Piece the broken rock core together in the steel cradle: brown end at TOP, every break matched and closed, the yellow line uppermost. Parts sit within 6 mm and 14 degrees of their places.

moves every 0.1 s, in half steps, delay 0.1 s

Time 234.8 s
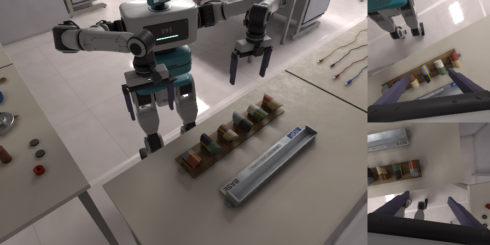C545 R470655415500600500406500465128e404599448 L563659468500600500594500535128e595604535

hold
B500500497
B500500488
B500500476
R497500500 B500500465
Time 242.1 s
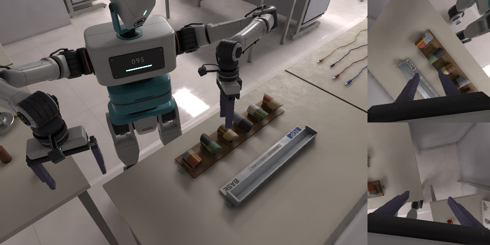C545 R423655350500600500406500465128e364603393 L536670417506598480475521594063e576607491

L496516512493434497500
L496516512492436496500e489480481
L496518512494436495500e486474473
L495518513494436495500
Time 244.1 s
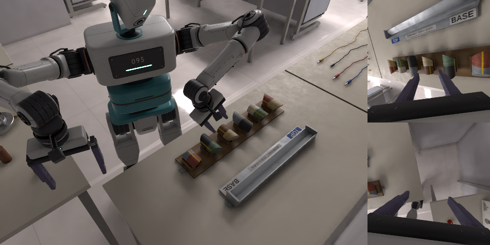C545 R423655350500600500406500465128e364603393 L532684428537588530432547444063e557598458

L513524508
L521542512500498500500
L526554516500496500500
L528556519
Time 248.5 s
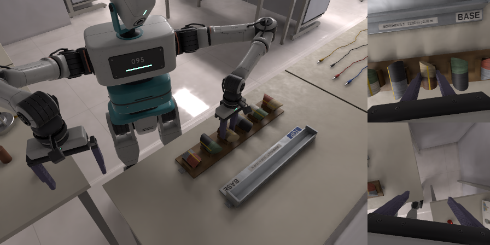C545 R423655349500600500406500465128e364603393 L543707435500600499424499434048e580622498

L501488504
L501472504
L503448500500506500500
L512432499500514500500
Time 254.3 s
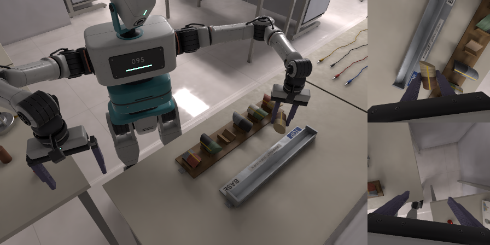C545 R424655350500600500406500465128e364603393 L602692435499600501407499538047e581624505

L601502497500554497500
L587500498500550497500
L560502499500538497500
L538500498499524498500
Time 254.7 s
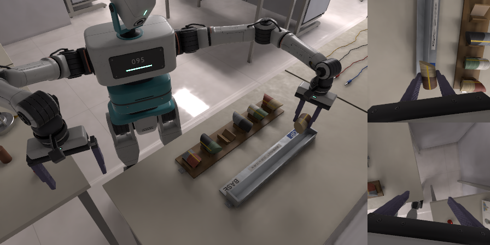C545 R424655349500600500406500465128e364603393 L623693435499600501428498569047e580623495

L517498496499512498500
hold
L500498500
hold
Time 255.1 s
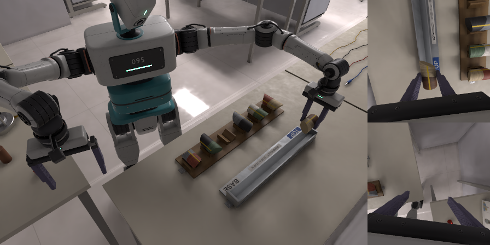C545 R424655350500600500406500465128e365603393 L626693435500600501434499575047e580623493

L500500500
L499510496
L497524492499500498500
L498538494
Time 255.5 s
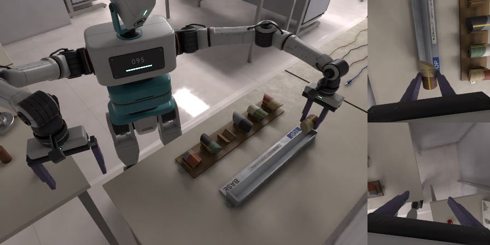C545 R424655350500600500406500465128e365603393 L626694435500600501434499575047e580623493

L500546500
L500542500
L500532500
L500520500497502500500
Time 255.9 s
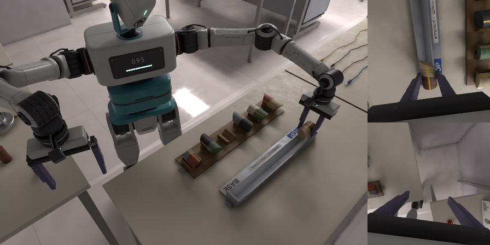C545 R424655350500600500406500465128e365603393 L626705434500600500434500575047e580627492

L501510502
L502506503500500500500
hold
L501506504
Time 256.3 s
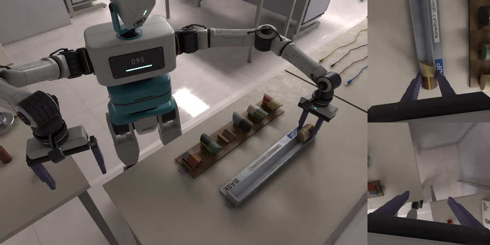C545 R423655350500600500406500465128e364603393 L626707433501600499434501575047e580627493

hold
hold
L500504503
L500504500501502502500
L500504497
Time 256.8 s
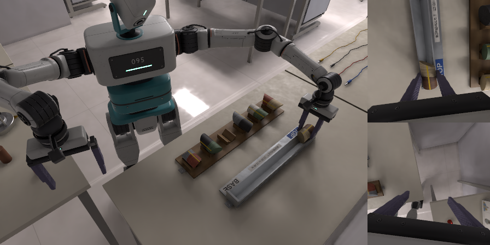C545 R423655350500600500406500465128e364603393 L626707433501600499435501576047e580628493

L500504497
hold
hold
L500502500502502499510
L500502500502502499508
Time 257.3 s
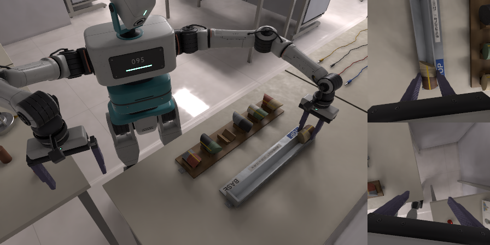C545 R423655350500600500406500465128e365603393 L627707433500600499435501576047e580628491

hold
hold
hold
hold
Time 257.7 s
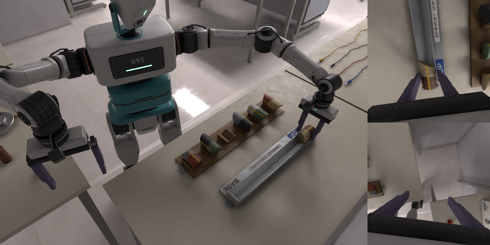C545 R423655350500600500406500465128e365603393 L627708433500600500436500577055e580628491

L500498500
L500488500
L500472500
L499452498500498500500
L497440502500494500500
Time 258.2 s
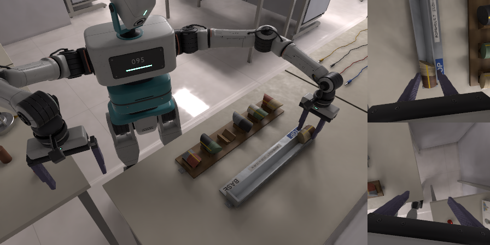C545 R424655350500600500406500465128e365603393 L627703433501600500435501576055e580626492

L491448511495478496500
L483462524491460491507
L474478540491450487500
L464488550491446487500
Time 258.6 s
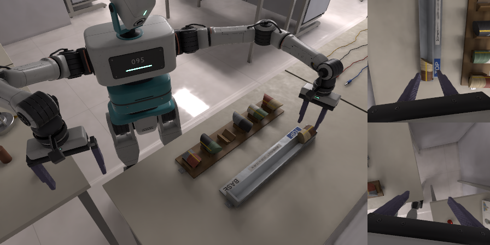C545 R424655350500600500406500465128e365603393 L624693437506600496421507561055e581625507

L457492557492446486500
L455492561494446485500
L455496564497444485500
L455498564498444484500
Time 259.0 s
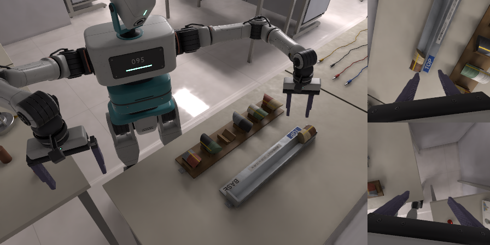C545 R423655350500600500406500465128e365603393 L616691448519598495406520528062e578631522

L455500564501444484500
L453500565504444485500
L453502565506444484500e489516520
L455506564507446485500e494514512
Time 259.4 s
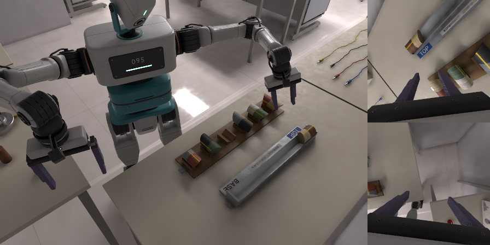C545 R423655350500600500406500465128e365603393 L606690462532595505407533486062e575636533

L460506558508446487500
L466506549511448488500
L475504535509462491500
L483504522507476495500
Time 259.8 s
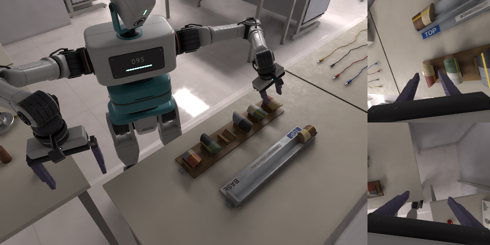C545 R423655350500600500406500465128e364603393 L596691476538589525426545450062e574637533

L493502510503488498500
hold
hold
L503512505501498502500
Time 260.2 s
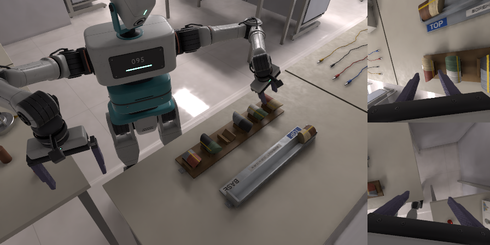C545 R423655350500600500406500465128e364603393 L595692477537588530431548445062e575636532

L510524510
L515538514
L517546517
L516544516
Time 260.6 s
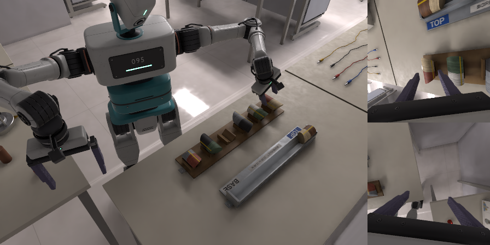C545 R423655350500600500406500465128e364603393 L597698480536588531431547445062e574637535

L514534512
L510522507
L505514504500498500479
L501506502
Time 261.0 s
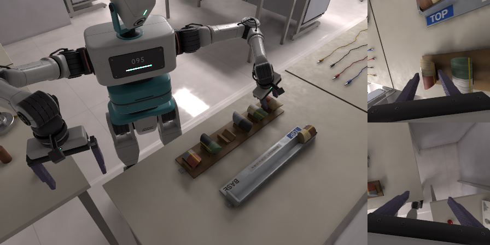C545 R423655350500600500406500465128e364603393 L600705482536588531432547445062e573638536

hold
L500500500
hold
hold
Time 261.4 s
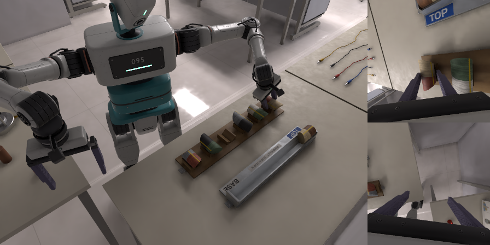C545 R423655349500600500406500465128e364603393 L600706482536588531432547444052e573638536

hold
hold
hold
hold
hold
hold
hold
L504498502499500498500
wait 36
L504498502498500501500
L505498504491500509500
L505496504484500519500
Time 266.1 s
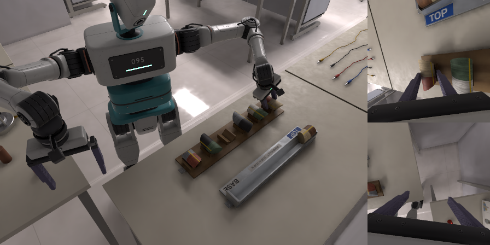C545 R423655349500600500406500465128e364603393 L600705482535589530431546444049e573638536

L501500502473500531500
L501500502468500535500
L501500502469500536500
L503500500469500536500e479526522
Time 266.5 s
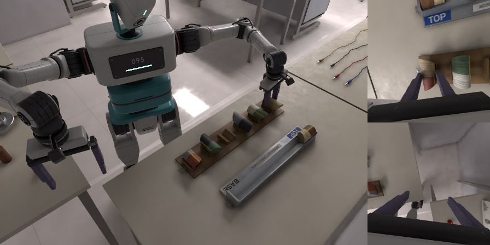C545 R423655350500600500406500465128e365603393 L600705483512599511424516438047e567642545

L503500500469498536500
L504500502471498535500
L504500502471500535500
L504502502473500534500e503512493
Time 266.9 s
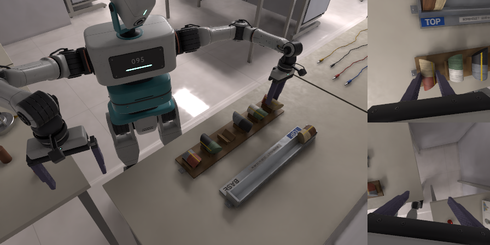C545 R423655350500600500406500465128e364603393 L601705483483598486425478438047e564647549

L504502502476498529500
L502500503483498522510
L501502502493500510500
hold
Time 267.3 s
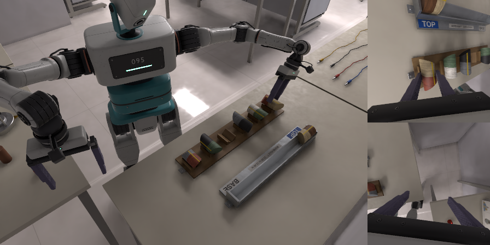C545 R423655350500600500406500465128e364603393 L601705483463588469432452445047e565648547

hold
hold
hold
L500500500502500499500
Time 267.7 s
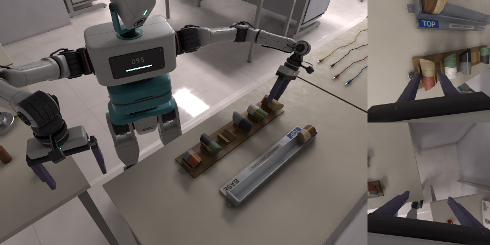C545 R424655350500600500406500465128e365603393 L601705483463588470432453444057e565648547

L499500498509500491500
L499502498516500481500
L499504498522500472500
L499504498527500469500e496496505
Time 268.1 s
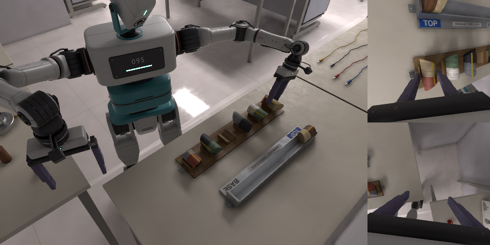C545 R424655350500600500406500465128e365603393 L601706483476595480427469440057e564647548

L500504497527500466500
L500504497527500466500
L499504498529500468500
L502504499527500469500
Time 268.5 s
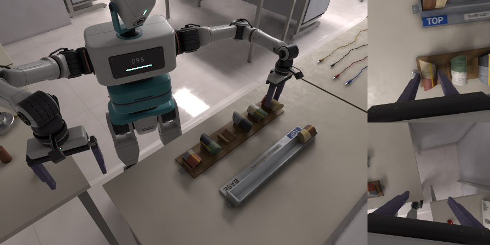C545 R423655350500600500406500465128e364603393 L601706483498600499423498436057e564645548

L502504499520500476500
L500502500512500486460
L500502503505502494460e502504496
L496502505502502499460
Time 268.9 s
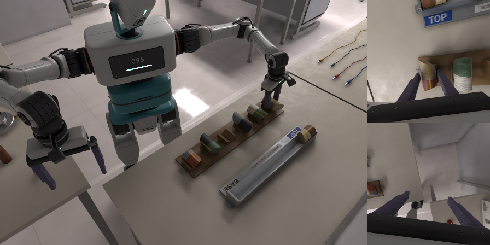C545 R423655350500600500406500465128e364603393 L601707482515598513424519438057e567642545

hold
hold
L501500502500500500460
L501500502500500500490
L501500502500500500490
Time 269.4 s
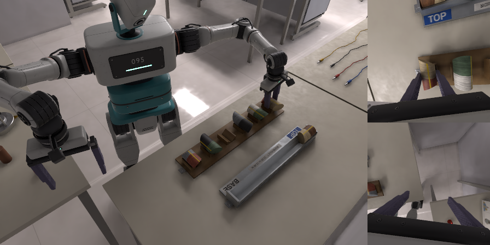C545 R423655350500600500406500465128e364603393 L601707483515598512424519438047e567643546

L500500500500500500490
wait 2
L500488500
L499472498500498500500
L497446492500494500500
L496430483498486501500
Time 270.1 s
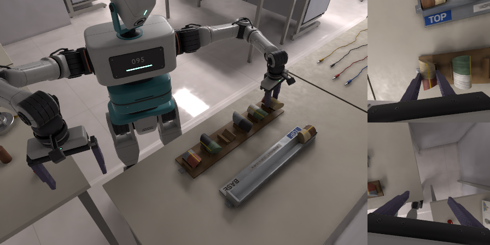C545 R424655350500600500406500465128e365603393 L601703483514598512425519437047e568642545

L500438466496466505500
L506458447495448506500
L511476426493440505500
L515488411492438503500
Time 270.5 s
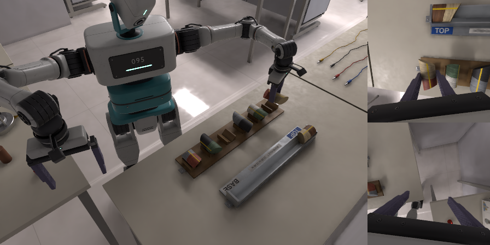C545 R424655350500600500406500465128e364603393 L601692476508599512442515420047e572638537

L517494402491438501500
L518496401490438500500
L518498401489438498500
L517498400489438498500e510468424
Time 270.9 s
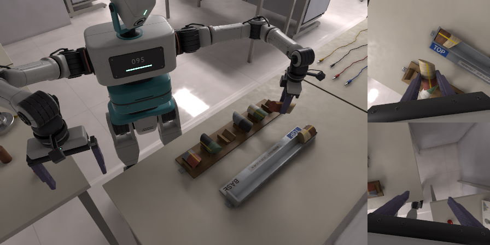C545 R424655349500600500406500465128e364603393 L605691452499600507492507401047e580628515

L517498400489438498500e506466422
L518498401489440495500
L515502411491440494500
L513502425491444494500
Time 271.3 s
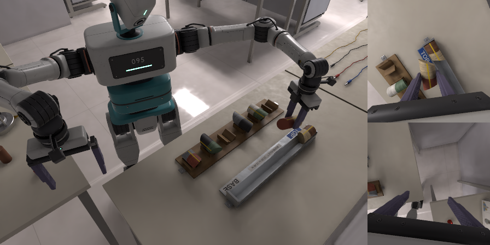C545 R424655349500600500406500465128e364603393 L608691433499600501533501406047e581623502

L510502449492458496500
L507500468495472496500
L504498485498486497500
hold
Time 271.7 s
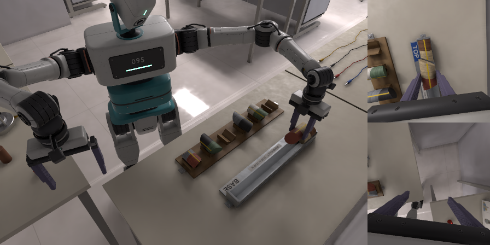C545 R424655350500600500406500465128e364603393 L610692420503600496563495423047e580622492

hold
hold
hold
L497510500498500501500
L497526500497500500500
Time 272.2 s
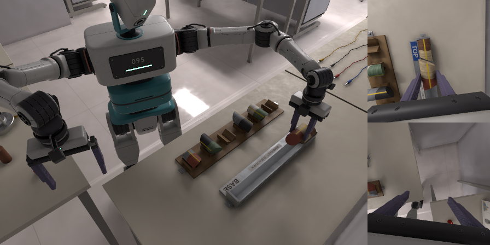C545 R424655350500600500406500465128e364603393 L611693419503600496563495423047e580622492

L497540500497500500500
L499548498
L500544500
L500532500
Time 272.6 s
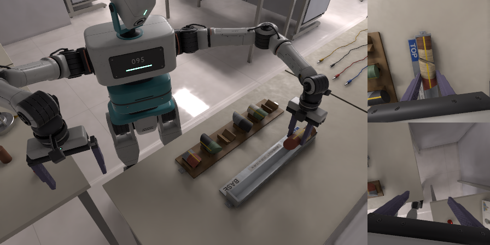C545 R424655350500600500406500465128e364603393 L610701419503600494563494423047e580625492

L498518501
L500508503
L505504504
L506502505
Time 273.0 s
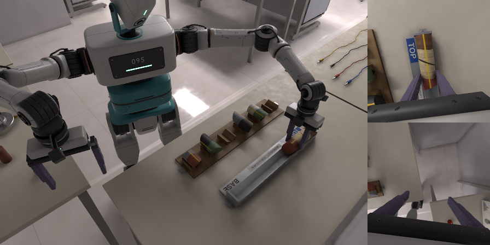C545 R424655350500600500406500465128e364603393 L610707419503600494563493423047e580627492

L503500505
hold
L502500503
L502500503500500500500
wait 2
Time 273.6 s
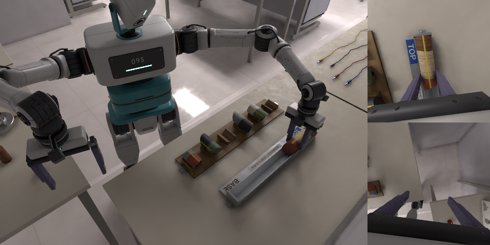C545 R423655349500600500406500465128e364603393 L611707420503600494563493423047e580627492

L502502503500500500510
L502502503500500500508
hold
hold
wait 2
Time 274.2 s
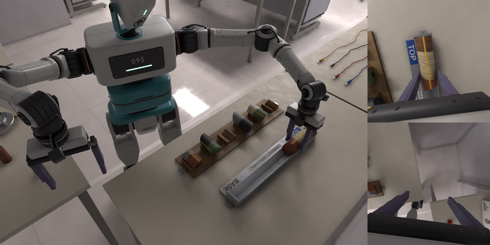C545 R424655350500600500406500465128e365603393 L611707420503600494563493423055e580627493

L498494501
L498482501
L498464501
L498444501500502500500
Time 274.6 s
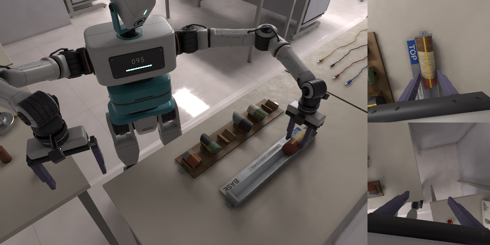C545 R424655350500600500406500465128e365603393 L611705420503600494563493423055e580627493

L487442499500512500500
L468456496501526502500
L444472490503536500507e497482507
L419486486503540500500
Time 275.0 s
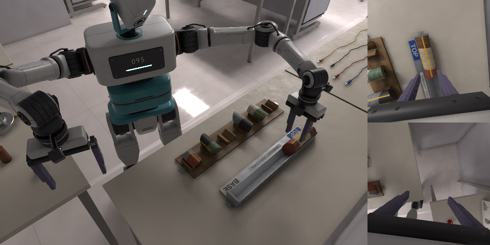C545 R424655350500600500406500465128e365603393 L604693420502600494548494413055e580623495

L400492483503542500500
L390496482501544502500
L387496482501544502500
L385498483501544502500
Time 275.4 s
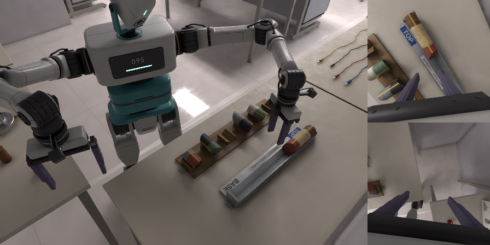C545 R423655350500600500406500465128e365603393 L584692416500600494521494402062e580622495

L384498481503544500500
L384498481503544500500e492484461
L384500481501544502500e488480452
L385502483501544502500
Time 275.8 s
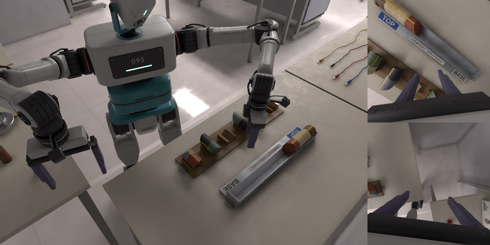C545 R424655350500600500406500465128e365603393 L555691412499600496483496402062e578618486

L385502483503544500500
L386504480503544500500
L386504480501542502500
L386504480501542502500e463486426
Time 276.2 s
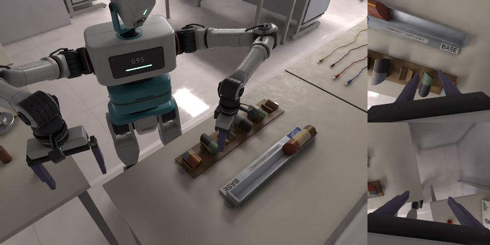C545 R423655349500600500406500465128e364603393 L529692408499600498451498413062e572616470

L392506483500544500500e456484428
L404506485500542500500
L424504490500534500500
L453502492500524500500
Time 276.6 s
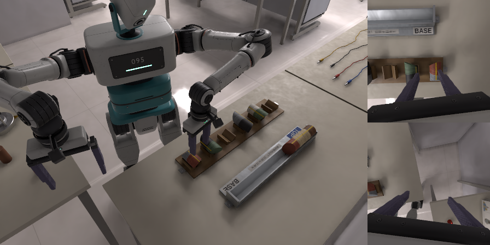C545 R423655350500600500406500465128e365603393 L509693405500600499428499430062e565614458

L475502496500514503500
L492502499500506503500
hold
L500500500
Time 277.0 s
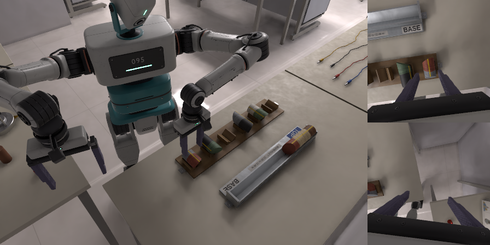C545 R424655350500600500406500465128e365603393 L505694404499600499422499437062e561614454

hold
L499506498
L499516498
L500530497
L499544496497498500500
